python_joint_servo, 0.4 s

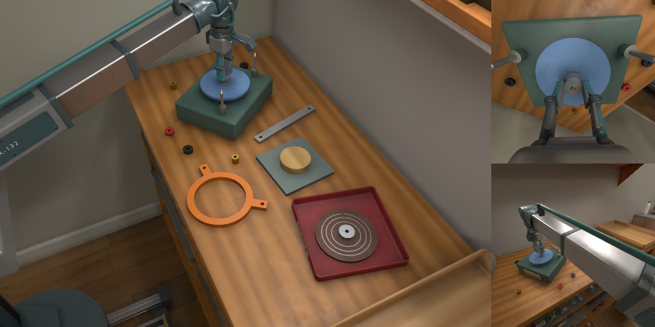R joints -15 99 172 172 0 -99 69, 816 207 141, 0 0 -100, -81 -59 0, 31. Torso joints 614. Base. Camera 419 -774 916, 28 60 -75, 90 -44 -1
arm.servo_j([-0.265, 1.727, 0.172, 0.172, -0.003, -1.731, 1.210])
arm.gripper.move(0.031)
torso.move(0.614)
base.move(0.000, 0.000, 0.000)

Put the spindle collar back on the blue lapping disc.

arm.servo_j([-0.264, 1.723, 0.171, 0.171, -0.003, -1.727, 1.210])
arm.gripper.move(0.000)
